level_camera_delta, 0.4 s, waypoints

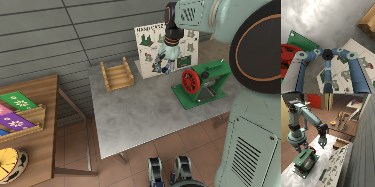R 124 430 454, -1 100 1, -39 -1 92, 26, tips 0 -22 146, 17 10 146, -18 10 146. Base. Camera 593, 0 82 57, 100 0 0

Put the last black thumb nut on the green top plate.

R569469518500436499485t500508497i490495495m510494496 B500500500
